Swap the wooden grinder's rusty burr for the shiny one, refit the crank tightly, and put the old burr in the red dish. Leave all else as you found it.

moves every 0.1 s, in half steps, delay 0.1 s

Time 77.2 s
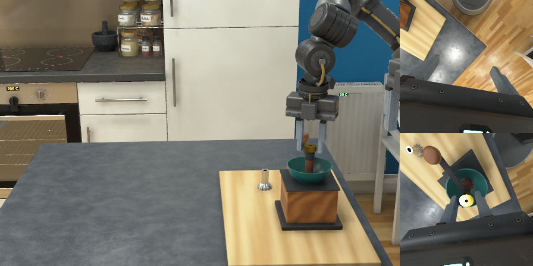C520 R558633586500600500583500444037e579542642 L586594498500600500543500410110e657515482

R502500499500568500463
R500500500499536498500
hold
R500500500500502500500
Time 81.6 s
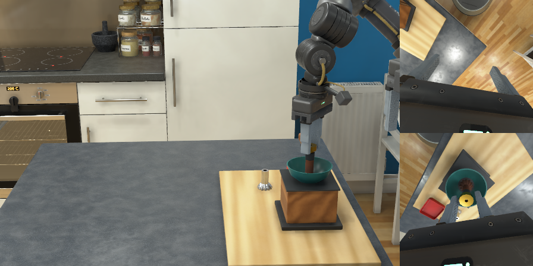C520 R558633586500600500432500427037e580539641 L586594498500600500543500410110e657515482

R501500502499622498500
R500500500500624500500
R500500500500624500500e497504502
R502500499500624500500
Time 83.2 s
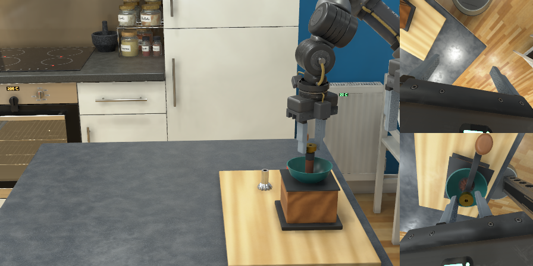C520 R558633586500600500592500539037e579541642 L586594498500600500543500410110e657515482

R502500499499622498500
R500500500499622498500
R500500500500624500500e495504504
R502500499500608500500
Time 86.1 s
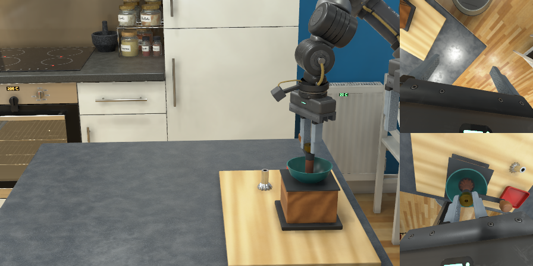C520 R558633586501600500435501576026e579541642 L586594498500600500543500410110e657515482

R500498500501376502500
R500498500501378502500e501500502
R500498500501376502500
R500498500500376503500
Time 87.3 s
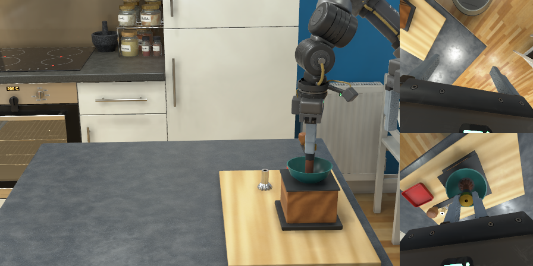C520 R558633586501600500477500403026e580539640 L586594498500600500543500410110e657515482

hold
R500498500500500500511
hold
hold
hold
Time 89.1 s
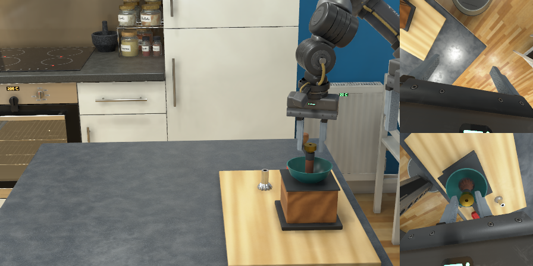C520 R558633586500600500407500538037e580540641 L586594498500600500543500410110e657515482

R500500500500616500500e498504504
R500500500500614500500
R500500500500616500500
R500498500500616500500
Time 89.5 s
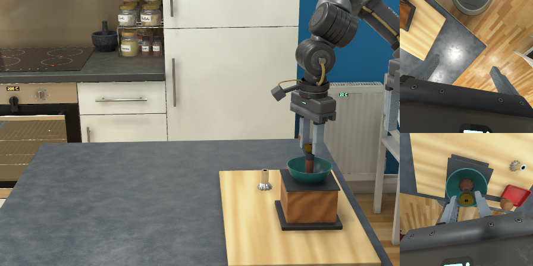C520 R558633586500600500475500597037e579541642 L586594498500600500543500410110e657515482

R500498500500616500500e497504502
R502500499500616500500
R500500500499614498500
R500500500497614500500
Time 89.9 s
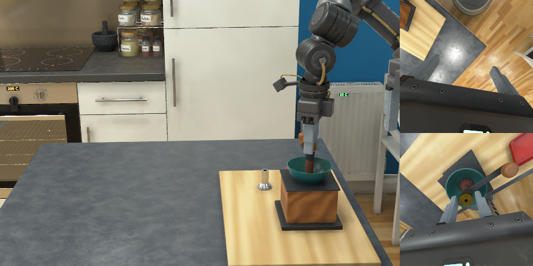C520 R558633586500600500546500589037e579541642 L586594498500600500543500410110e657515482

R500500500500616500500
R502500499500616500500e496504501
R502500499500616500500
R500500500499602498500
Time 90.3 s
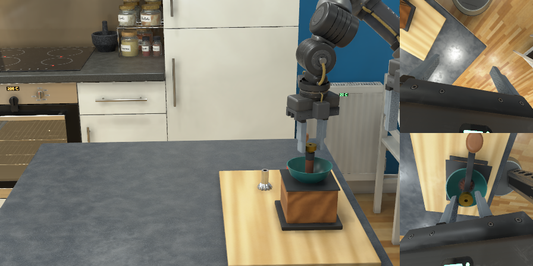C520 R558633586500600500597500526037e579541642 L586594498500600500543500410110e657515482

R500500500499578498500
R500500500500548500463
R500500500500522500500
hold
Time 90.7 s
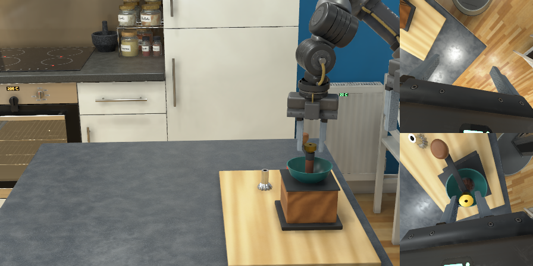C520 R558633586500600500597500477033e579542642 L586594498500600500543500410110e657515482

hold
hold
hold
R502500499500482500500
R502500499500450500500
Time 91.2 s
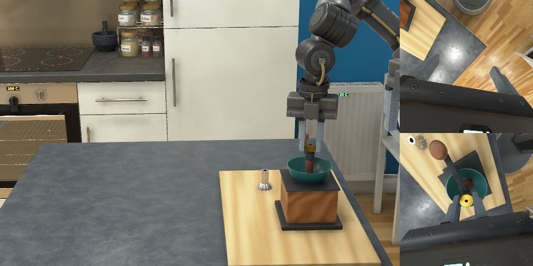C520 R558633586500600500597500477026e579542642 L586594498500600500543500410110e657515482

R502500499500420500500e498502501
R502500499501400502500
R502500499501390502500
R502498499501386502500
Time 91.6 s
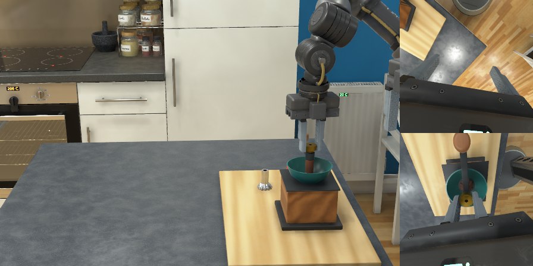C520 R558633586500600500597500526026e579542642 L586594498500600500543500410110e657515482

R502498499501386502500e500502503
R502498499501384502500
R502498499501384502500
R502498499500386503500
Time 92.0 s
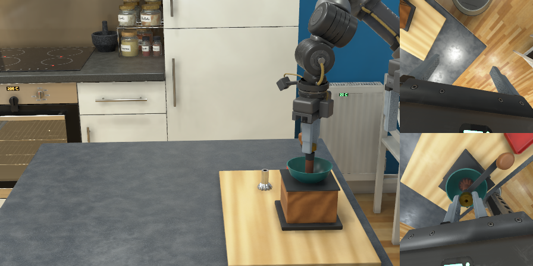C520 R558633586501600500537500593026e579541642 L586594498500600500543500410110e657515482

R503498500500386503500
R503498500501384502500e501500502
R503498500501386502500
R503498500501386502500
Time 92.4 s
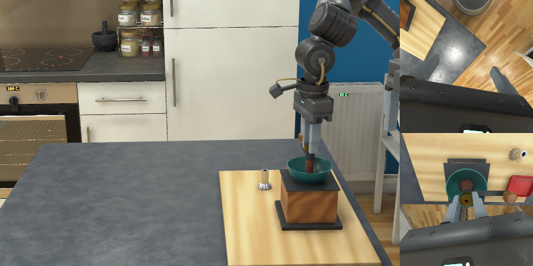C520 R558633586500600500456500590026e579541642 L586594497500600500543500410110e657515482

R503498500501386502500
R503498500501386502500
R503498500501384502500e500500500
R503498500501386502500
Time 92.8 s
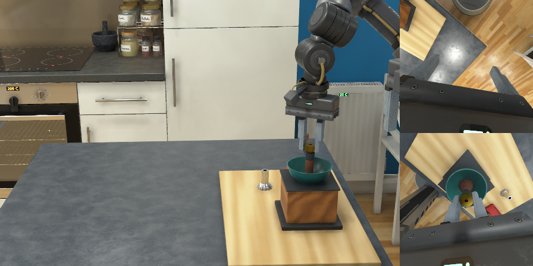C520 R558633586501600500408501539026e580540641 L586594498500600500543500410110e657515482

R503498500501384502500
R503498500501386502500
R503498500500386503500
R501498502500384503500e501500502
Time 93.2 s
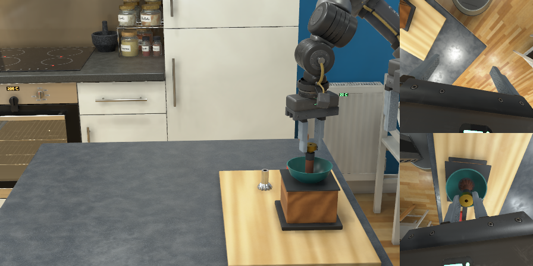C520 R558633586501600500409501459026e580539641 L586594498500600500543500410110e657515482

R500500500501392502500
R500500500502408499500
R500498500502432499500
R502494499500466500500
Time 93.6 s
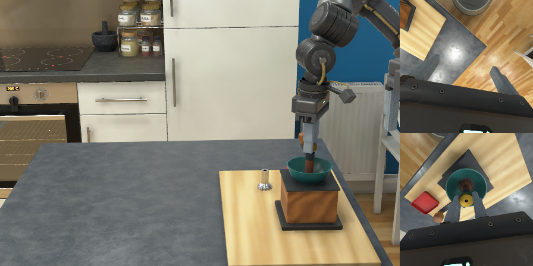C520 R558632586500600500469500405026e581539640 L586594498500600500543500410110e657515482

R502494499
hold
hold
R500492500
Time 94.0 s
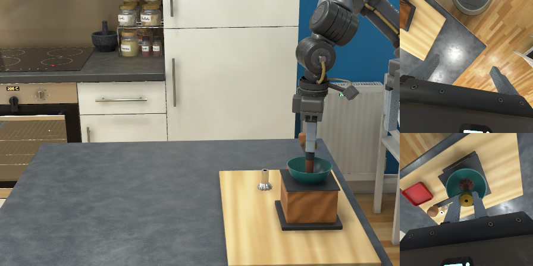C520 R558632586500600500477500403026e581538641 L586594498500600500543500410110e657515482

R500484500
R500480500
R500480500500504500500
R487482502500522500500
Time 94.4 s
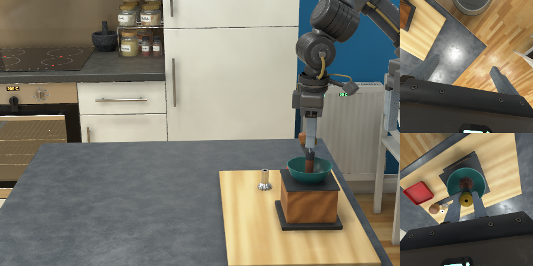C520 R558629586500600500477500403026e582537641 L586594498500600500543500410110e657515482

R470488503500544500500e494504495
R445504504500570500500e477516490
R424524505500590500500
R412542509500598500500
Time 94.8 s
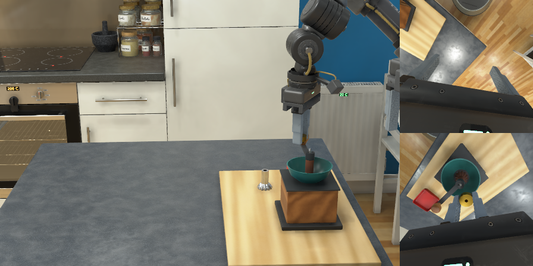C520 R550628587500600500442500419026e581538640 L586594498500600500543500410110e657515482

R407552510500602500500
R410562508500604500500
R418570507501604502500e446560478
R429578506500604503500
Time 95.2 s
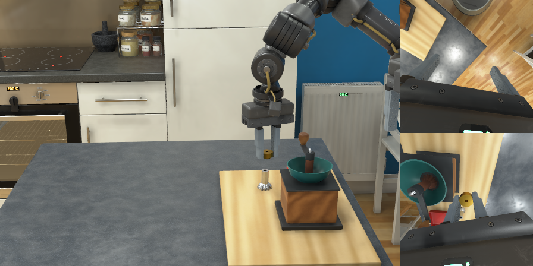C520 R531639589501600500402501479026e571546634 L586594498500600500543500410110e657515482

R442584506500602503500
R454590505498602501500
R465594504498602501500
R478588501500590503500e469570496
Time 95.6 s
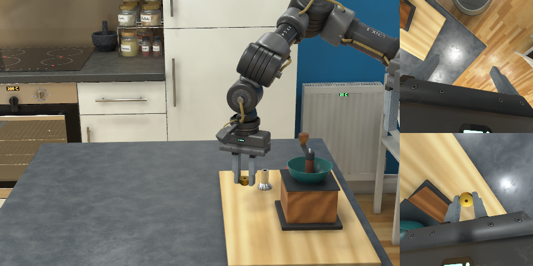C520 R519660590501600500419501559026e559563630 L586594498500600500543500410110e657515482

R489576498501572502500e476562498
R494556499500548500500
R497534500498526501500
R502522499498510501500
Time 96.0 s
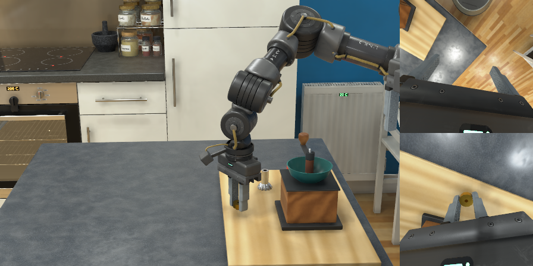C520 R517672590500600500445500584026e556572629 L586594498500600500543500410110e657515482

R503518500
hold
R500504500500500500500
hold
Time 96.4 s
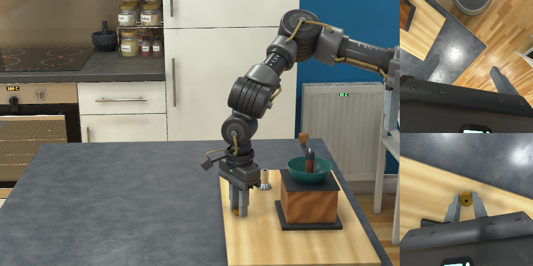C520 R517675590500600500448500585026e555575630 L586594498500600500543500410110e657515482

hold
R502498499500500500516
hold
hold
R500500500
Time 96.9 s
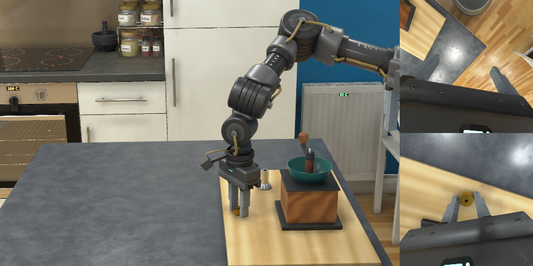C520 R518675590500600500448500585042e555574630 L586594498500600500543500410110e657515482

R500496500500500500503
R500476500
R503448500500496500500
R512412499500480500500
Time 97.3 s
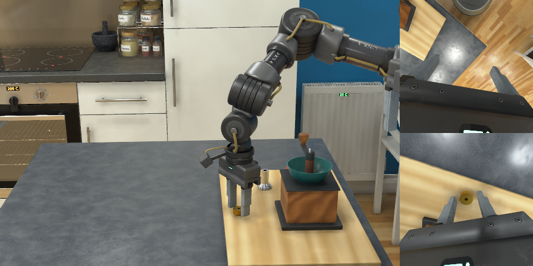C520 R517672590500600500447500585045e555573630 L586594498500600500543500410110e657515482

R523386498500462500500
R539372495500452500500e542422519
R556374495503448500500e547424522
R577382492502446499500e553428527
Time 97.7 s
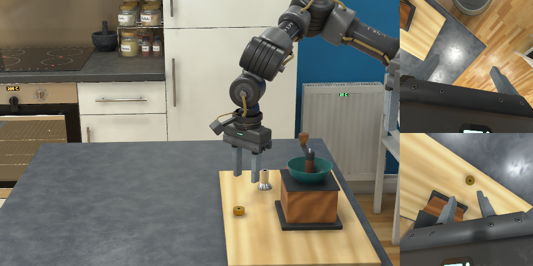C520 R525645589499600500423500564045e565556634 L586594498500600500543500410110e657515482

R592396493502446499500e556434531
R606408490502446499500
R613420490502444499500
R606458490502442499500
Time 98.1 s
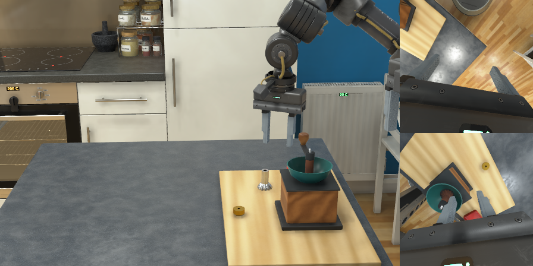C520 R543627588499600500406499535045e574546639 L586594498500600500543500410110e657515482

R587494492500446497500
R554516495500462497500
R523522498500478497500
R506516498
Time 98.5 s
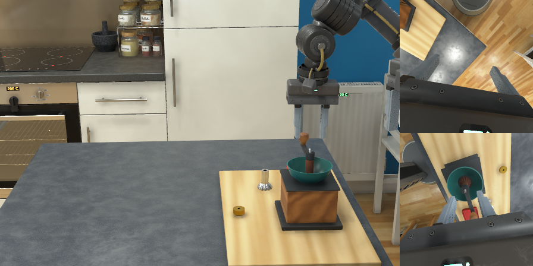C520 R558625586499600500400499503045e580541643 L586594498500600500543500410110e657515482

hold
hold
R503500500
hold
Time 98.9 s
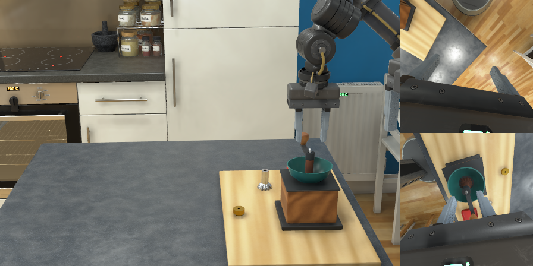C520 R558627586500600500400500501045e579542643 L586594498500600500543500410110e657515482

R500510500497498500489
R500524497493498500500
R502536499493498500500e484532519
R501540502494500499500
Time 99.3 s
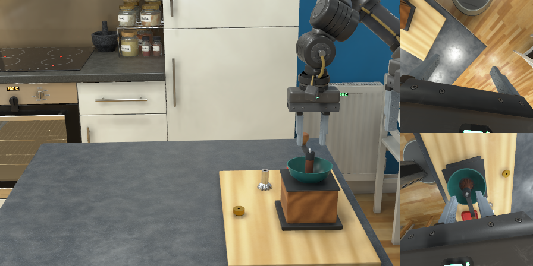C520 R558630586500600497400500500035e579544645 L586594497500600500543500410110e657515482

R500536500
R502528499
R502516499
R502506499
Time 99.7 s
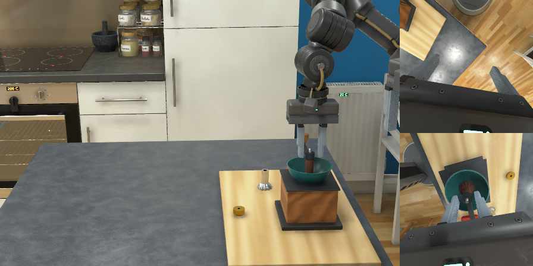C520 R559637586501600495400501500034e575549646 L586594498500600500543500410110e657515482

hold
hold
R500500500500500500466
hold
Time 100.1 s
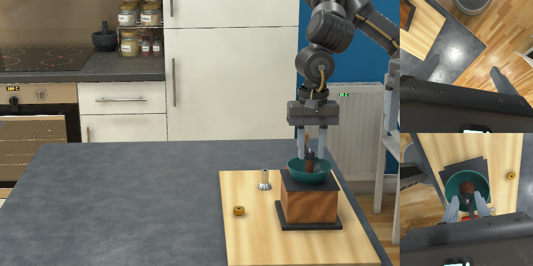C520 R559637586501600495400501500034e575549646 L586594498500600500543500410110e657515482

R500500500
hold
hold
hold
hold
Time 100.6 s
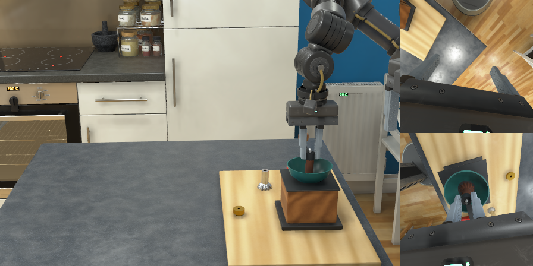C520 R558637586500600495400500500021e575549646 L586594498500600500543500410110e657515482

R503488500506500501500
R503476500508500501500
R503468500507500500500
R503466500
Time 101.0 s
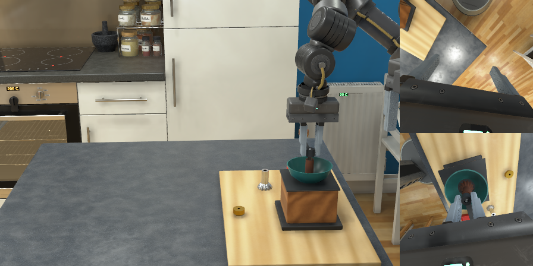C520 R558634586500600500400500500021e576546644 L586594497500600500543500410110e657515482

R503466500
R497468502
R480470510
R457474520
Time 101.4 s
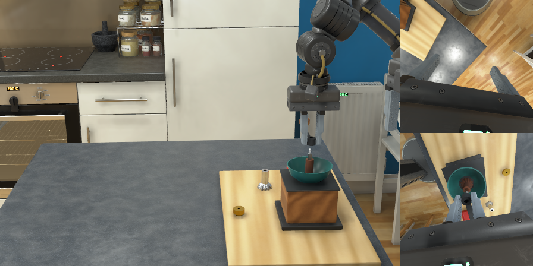C520 R557627587500600499400500500021e579542644 L586594498500600500543500410110e657515482

R431502535e489518508
R411536548501500502500e473536508
R400564553
R401578552
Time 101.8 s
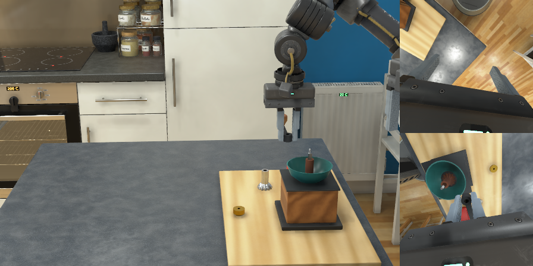C520 R543630594501600499400501500021e577546645 L586594497500600500543500410110e657515482

R409586549
R420594543
R432604536
R445612529e459568489
